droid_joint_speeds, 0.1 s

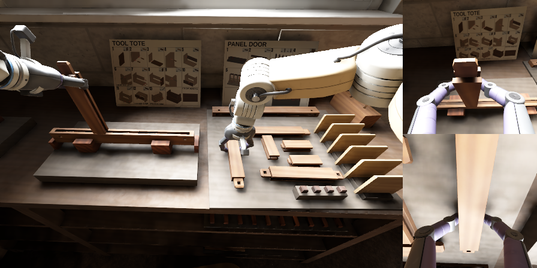R joints 105 15 -117 85 -65 3 79, 486 -183 30, 21 -3 -98, 14 99 0, 31, tips 0 -22 145, 0 26 146. L joints 128 46 -107 113 -61 -19 -124, 554 261 279, 79 -11 -60, -15 -99 -2, 28, tips 0 21 145, 0 -24 145. Torso joints 449. Base. Head -8 44. Camera 106 -11 502, 71 -10 -70, -14 -99 0

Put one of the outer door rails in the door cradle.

[0.00, 0.00, 0.00, -0.01, 0.00, 0.01, -0.01, 0.87, 0.000, 0.000, 0.000, 0.000, 0.000, 0.000, -0.03, -0.01, -0.01, -0.02, 0.02, -0.01, -0.02, 0.89, 0.000, 0.000, 0.000, 0.000, 0.000, 0.000, 0.000, 0.000, 0.000, 0.00, 0.00, 0.00]
